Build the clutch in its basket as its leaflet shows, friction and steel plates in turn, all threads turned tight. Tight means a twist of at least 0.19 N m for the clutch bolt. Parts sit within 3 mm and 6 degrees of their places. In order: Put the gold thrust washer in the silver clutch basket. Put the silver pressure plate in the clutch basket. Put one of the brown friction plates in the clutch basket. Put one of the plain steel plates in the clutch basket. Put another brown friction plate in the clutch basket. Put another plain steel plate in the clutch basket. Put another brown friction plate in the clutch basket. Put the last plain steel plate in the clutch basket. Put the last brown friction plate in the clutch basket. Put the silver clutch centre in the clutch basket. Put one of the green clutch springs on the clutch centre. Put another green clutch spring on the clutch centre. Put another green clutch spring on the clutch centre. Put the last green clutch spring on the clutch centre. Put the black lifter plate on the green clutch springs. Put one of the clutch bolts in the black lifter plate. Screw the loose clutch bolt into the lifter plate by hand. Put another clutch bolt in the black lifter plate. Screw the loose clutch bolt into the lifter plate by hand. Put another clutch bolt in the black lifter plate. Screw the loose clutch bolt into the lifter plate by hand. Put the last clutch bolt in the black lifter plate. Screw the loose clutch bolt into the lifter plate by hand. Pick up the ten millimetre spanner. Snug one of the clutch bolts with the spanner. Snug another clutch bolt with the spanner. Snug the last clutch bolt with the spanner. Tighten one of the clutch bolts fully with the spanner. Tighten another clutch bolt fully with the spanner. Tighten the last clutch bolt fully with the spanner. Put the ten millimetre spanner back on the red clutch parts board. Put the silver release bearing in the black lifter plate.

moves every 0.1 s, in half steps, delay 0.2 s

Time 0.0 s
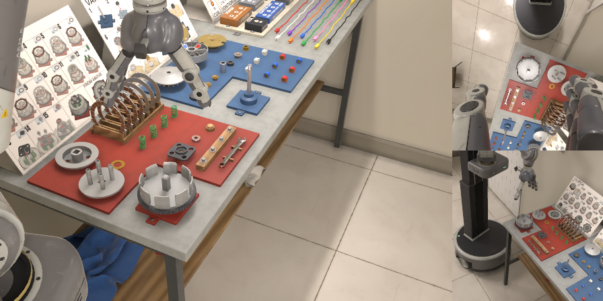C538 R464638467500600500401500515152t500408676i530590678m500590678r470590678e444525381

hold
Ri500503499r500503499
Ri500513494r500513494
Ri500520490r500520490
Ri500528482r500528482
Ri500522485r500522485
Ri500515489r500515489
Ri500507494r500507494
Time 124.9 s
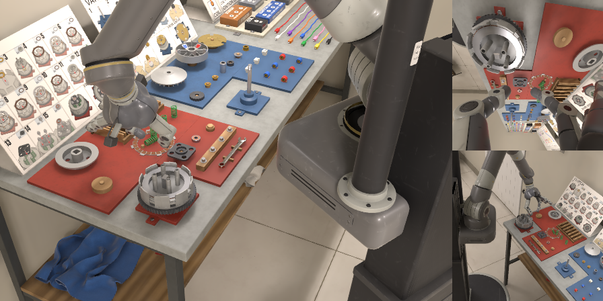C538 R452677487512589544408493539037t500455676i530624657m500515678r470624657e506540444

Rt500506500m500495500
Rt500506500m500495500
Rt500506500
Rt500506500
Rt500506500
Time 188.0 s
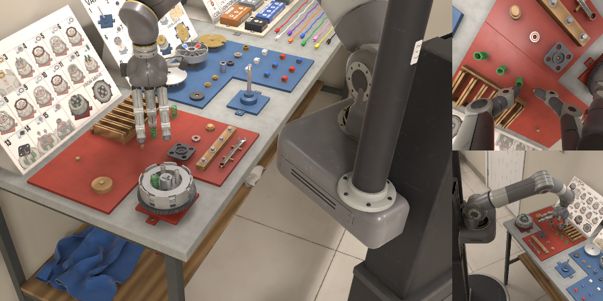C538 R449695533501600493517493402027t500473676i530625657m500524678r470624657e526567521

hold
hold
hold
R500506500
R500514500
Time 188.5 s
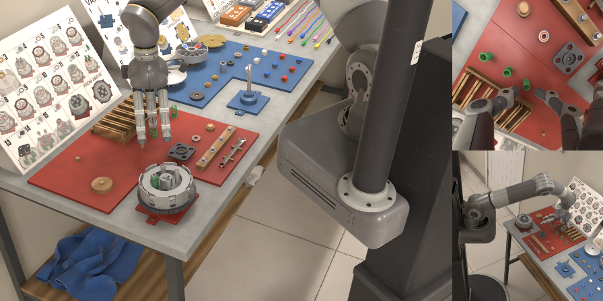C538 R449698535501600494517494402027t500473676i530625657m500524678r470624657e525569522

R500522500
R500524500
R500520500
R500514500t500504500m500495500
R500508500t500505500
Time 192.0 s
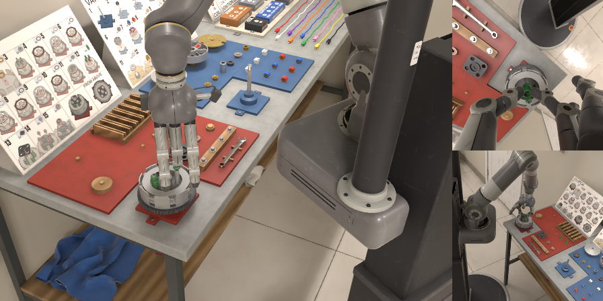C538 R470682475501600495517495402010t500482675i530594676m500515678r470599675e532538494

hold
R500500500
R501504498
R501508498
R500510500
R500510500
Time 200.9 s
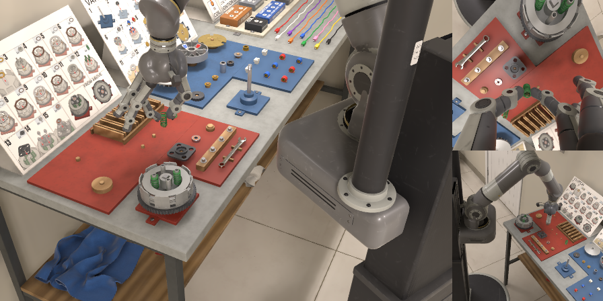C538 R459682514494600498407493464010t500481675i530596676m500515677r470604673e529542499

R511492398
R512492400
R513492399
R512492400
R510496409
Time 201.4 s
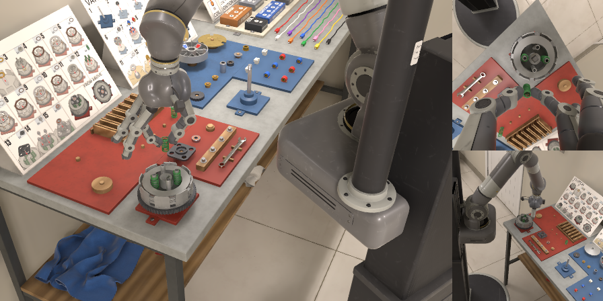C538 R463680486494600498407493464010t500481675i530595676m500515677r470604673e529534485

R509500425
R507508456
R503516482
hold
R500504500
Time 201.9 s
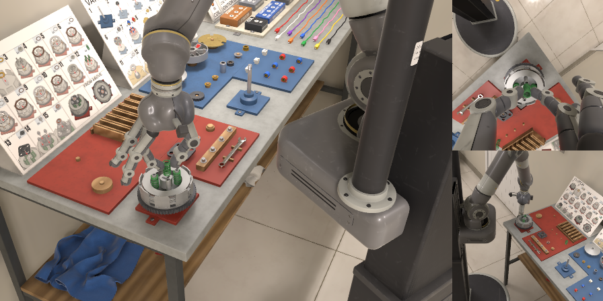C538 R466680466494600498407494464010t500481675i530595676m500515677r470604673e527531474

hold
hold
hold
R500500500498500499500
R501500498497500498500
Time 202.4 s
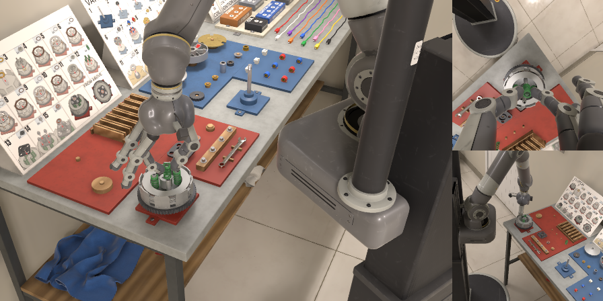C538 R466682466494600497407493464010t500481675i530595676m500515677r470604673e526532475

R503502500497500498500
hold
R500506500
R500508500
R500510500
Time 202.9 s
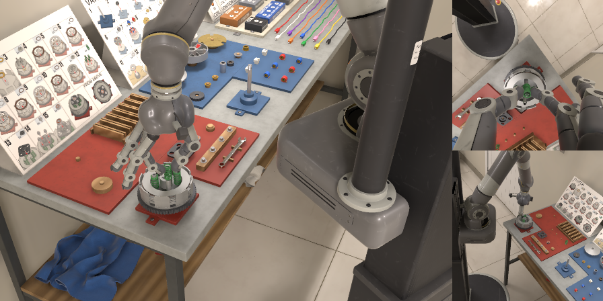C538 R466682466495600496407494464010t500481675i530595676m500515677r470604673e526532476

R500510500
R500510500
R500510500
R500510500
R500510500
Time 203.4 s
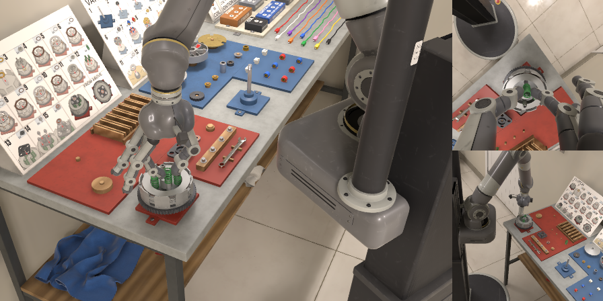C538 R466685466495600496407494464010t500481675i530595676m500515677r470604673e524534477

R500510500
R500510500
R500510500
R501510498
R500510500
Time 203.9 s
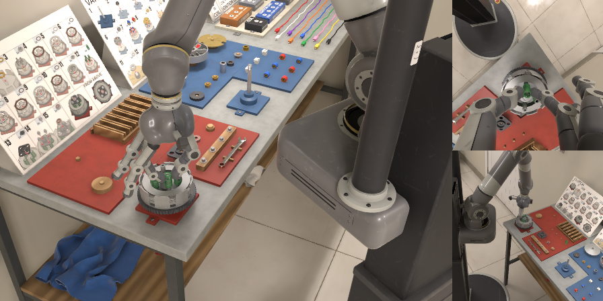C538 R466688466495600496407494464010t500481675i530595676m500515677r470604673e521535477

R502510501
R502510501
R500510500
R500510500
R500510500t500514494m500480491r500502498
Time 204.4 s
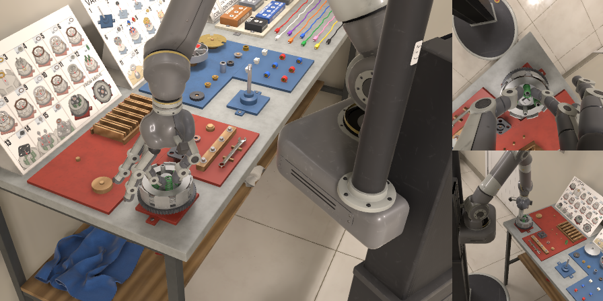C538 R466691466495600496407494464010t500481675i530595676m500515677r470605673e519537478

Rt500505498m500493497r500501499
Rt500499500m500501500r500501500
Rt500498500m500502500
Rt500496500m500502500r500503498
Rt500496500m500503500
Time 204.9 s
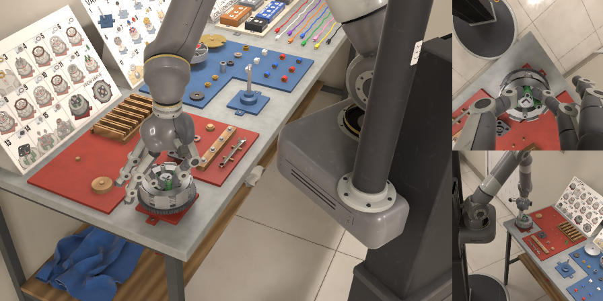C538 R466693466495600496407494464013t500480675i530595676m500517678r470603674e517538478

Rt500496500i500502499m500504500
Rt500498500i500511494m500504500r500508495
Ri500520489r500513491
Ri500520488m500502500r500515489
Ri500518488r500511491
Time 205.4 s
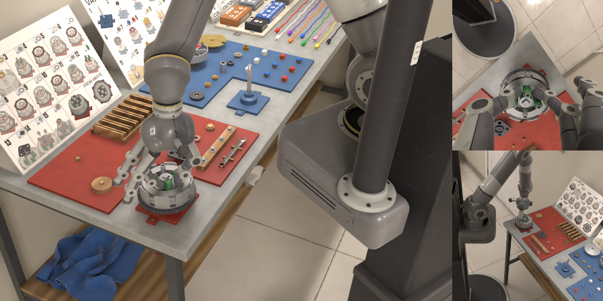C538 R466693466495600496407494464022t500475675i530600673m500521678r470608670e517538478

Ri500511491r500508493
Ri500507494
Ri500504497r500505496
Ri500503498
R500498500r500505496
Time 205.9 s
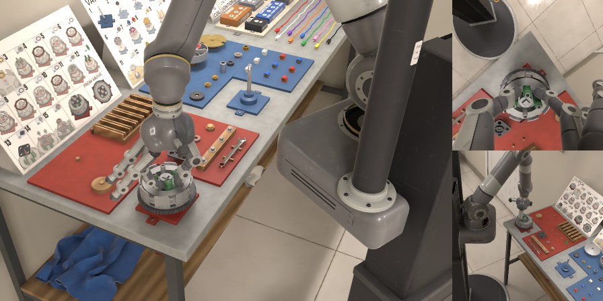C538 R466693466495600496407494464024t500475675i530622659m500523678r470619662e517538478

R500488500
R500474500
R500454507
R501444520r500502498
R500464552
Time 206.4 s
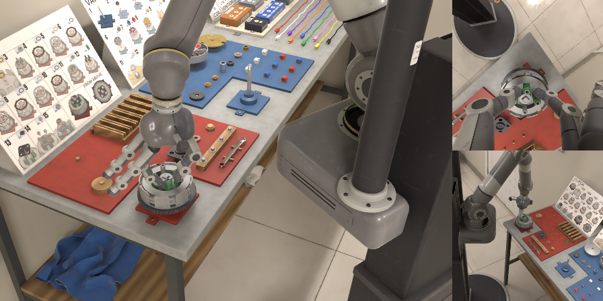C538 R466688466495600496407494464024t500475675i530625657m500523678r470623659e520536477

R496492581t500499500
R493510600
R495516607
R498516606502500501500
R498516606m500501500
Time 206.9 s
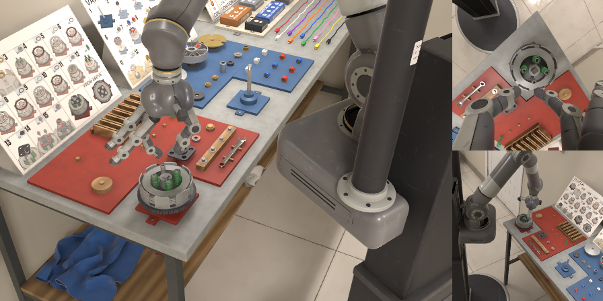C538 R465683486495600495407494464024t500475675i530625657m500523678r470623659e528535485

R496518605
R496518605503500500500
R496516605
R495516604t500499500
R495516604
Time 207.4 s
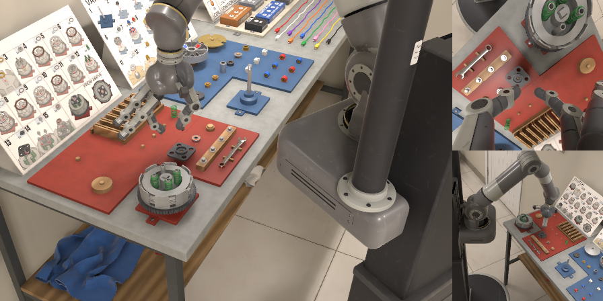C538 R463688515495600496407494463025t500475675i530625657m500524678r470623659e529543500

R496518605503500502500
R496518605
R497516604
R496516595
R496518581
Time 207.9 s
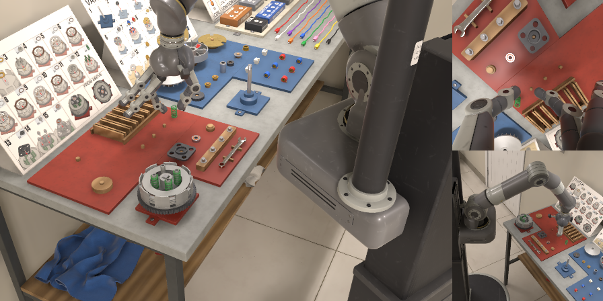C538 R462693545495600497407494463026t500474675i530625657m500524678r470623659e530555513

R497520549
R499520519
R500512503
hold
hold
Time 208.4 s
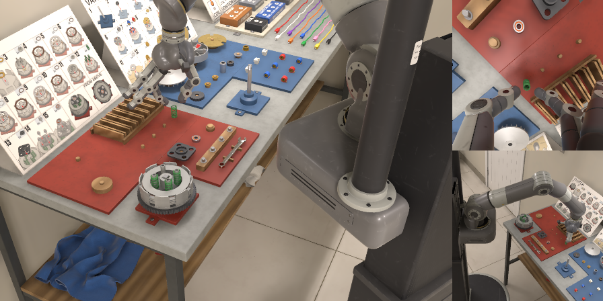C538 R461698560495600497407494463026t500474675i530625657m500524678r470623659e529565521

R500500500
R500502500
R500506500
R500512500
R500520500
